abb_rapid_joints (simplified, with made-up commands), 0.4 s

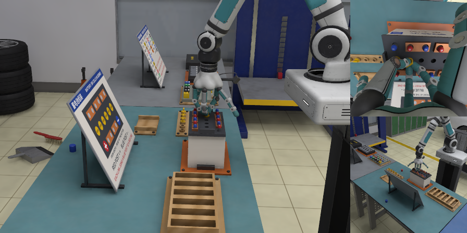R joints 27 22 130 0 28 -60, 411 -178 161, 0 0 -100, 83 55 0, 4, tips 0 -6 146, 112 -36 129, 7 11 146, -6 11 146, -110 -36 130. Torso joints 774. Base. Camera 587 1311 684, -4 -94 -34, -100 4 1
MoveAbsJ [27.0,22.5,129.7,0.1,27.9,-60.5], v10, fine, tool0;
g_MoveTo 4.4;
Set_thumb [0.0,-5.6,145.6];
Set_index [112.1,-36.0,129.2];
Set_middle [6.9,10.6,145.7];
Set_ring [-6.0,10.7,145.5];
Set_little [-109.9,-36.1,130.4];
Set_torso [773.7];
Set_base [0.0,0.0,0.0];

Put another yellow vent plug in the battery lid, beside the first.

MoveAbsJ [26.8,22.6,129.6,0.2,27.9,-12.3], v10, fine, tool0;
g_MoveTo 0.0;
Set_thumb [0.0,11.2,133.8];
Set_index [112.8,-36.2,128.7];
Set_middle [-0.4,-1.2,137.8];
Set_ring [0.7,-2.7,136.5];
Set_little [-112.0,-36.7,129.0];
Set_base [0.0,-0.1,0.0];
